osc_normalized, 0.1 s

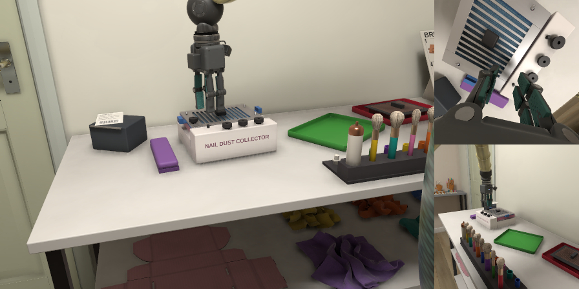R 761 70 138, 0 0 -100, -100 -3 0, 40. Base. Camera -53 512 387, 81 -46 -37, -50 -86 -4

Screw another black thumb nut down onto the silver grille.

[-0.057, -0.051, 0.001, 0.001, -0.004, 0.287, 0.29, 0.000, 0.000, 0.000]
